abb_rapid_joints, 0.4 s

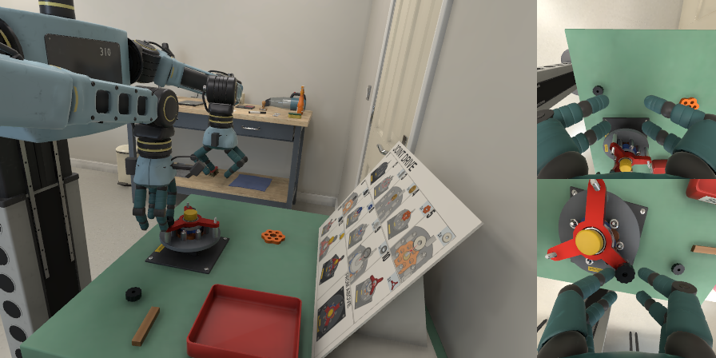R joints 88 41 -102 130 -99 81 -16, 324 -94 99, 0 0 -100, 28 -96 0, 29, tips 19 -23 131, 19 23 131, -19 21 131, -19 -21 130. L joints 68 50 -76 129 -103 96 79, 357 143 118, 0 0 -100, 100 5 0, 38, tips 19 27 112, 19 -27 112, -19 -27 111, -19 27 112. Torso joints 735. Base. Camera 647 -584 403, -20 92 -34, 97 24 9
T_ROB_R: MoveAbsJ [88.4,40.6,-101.6,130.2,-99.1,81.3,-16.1], vmax, fine, tool0;
T_ROB_R: g_MoveTo 29.2;
T_ROB_R: Set_thumb [18.6,-22.7,130.9];
T_ROB_R: Set_index [18.6,22.7,130.7];
T_ROB_R: Set_middle [-18.6,21.4,130.8];
T_ROB_R: Set_ring [-18.6,-21.3,130.4];
T_ROB_L: MoveAbsJ [67.9,50.4,-76.4,128.5,-103.2,96.0,78.9], vmax, fine, tool0;
T_ROB_L: g_MoveTo 38.0;
T_ROB_L: Set_thumb [18.5,27.1,111.7];
T_ROB_L: Set_index [18.6,-27.1,111.9];
T_ROB_L: Set_middle [-18.6,-27.0,111.5];
T_ROB_L: Set_ring [-18.6,27.5,111.9];
Set_torso [734.7];
Set_base [0.0,0.0,0.0];

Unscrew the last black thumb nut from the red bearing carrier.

T_ROB_R: MoveAbsJ [84.3,36.6,-97.8,127.0,-100.4,83.8,49.2], vmax, fine, tool0;
T_ROB_R: g_MoveTo 20.2;
T_ROB_R: Set_thumb [18.7,-17.7,131.0];
T_ROB_R: Set_index [18.6,18.8,130.7];
T_ROB_R: Set_middle [-18.6,16.9,130.9];
T_ROB_R: Set_ring [-18.6,-17.8,130.5];
T_ROB_L: MoveAbsJ [67.8,50.4,-76.5,128.5,-103.4,95.8,78.9], vmax, fine, tool0;
T_ROB_L: g_MoveTo 38.4;
T_ROB_L: Set_thumb [18.5,27.3,111.7];
T_ROB_L: Set_index [18.6,-27.3,112.0];
T_ROB_L: Set_middle [-18.6,-27.3,111.6];
T_ROB_L: Set_ring [-18.6,27.2,112.3];
Set_torso [736.3];
